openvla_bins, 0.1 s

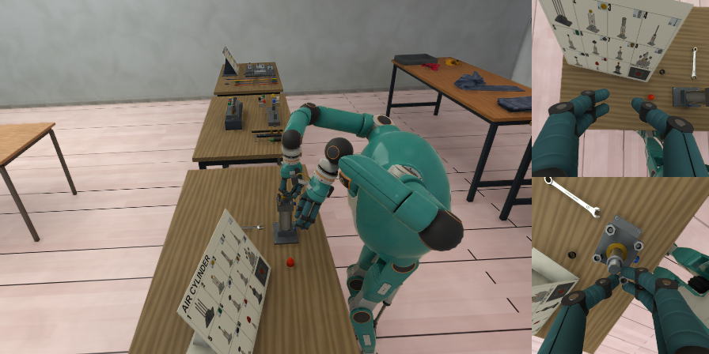R 96 69 1306, 2 86 52, 83 -30 46, 1, tips 0 -9 145, 12 9 146, -12 9 146. L 96 121 976, -39 80 45, -1 -49 87, 30, tips 0 24 146, 12 -23 147, -12 -23 147. Base. Camera 940, -3 -86 -51

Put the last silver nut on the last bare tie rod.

128 129 129 128 128 128 1 128 128 128 128 128 128 128 128 128 128 128 128 128 128 128 61 128 128 128 128 128 128 128 128 128 128 128 128
